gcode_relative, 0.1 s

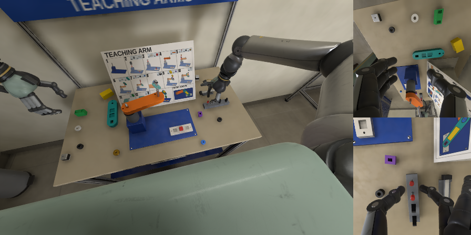R 540 -317 903, -1 21 -98, 100 2 -1, 30, tips 0 -25 145, 23 103 129, 0 23 147, -23 102 129. L 533 397 1073, -5 -27 -96, 98 -22 1, 65, tips 0 42 145, 23 -41 146, 0 -40 147, -23 -40 147. Base. Camera 121 -15 1486, 49 -11 -86, -22 -98 0

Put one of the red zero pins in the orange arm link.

T1 G91 G1 X-0.1 Y1.1 Z-5.8 A0.0 B0.0 C0.0 S29.3
T2 G91 G1 X0.0 Y0.0 Z0.0 A0.0 B0.0 C0.0 S65.3
